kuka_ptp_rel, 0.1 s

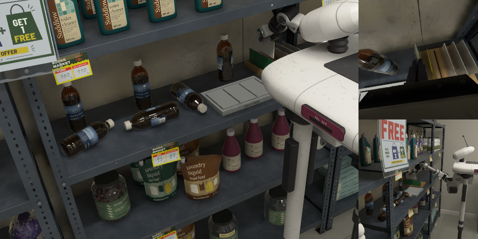R joints 74 93 -61 97 -103 75 22, 831 -238 1164, 74 -2 -67, 0 -100 3, 3. Torso joints 624. Base. Camera -581 787 1881, 78 -32 -54, -44 -89 -10

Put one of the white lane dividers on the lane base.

PTP_REL {A1 -0.13, A2 0.51, A3 -0.10, A4 4.20, A5 -0.64, A6 0.96, A7 4.58}
GRIP(0.4)
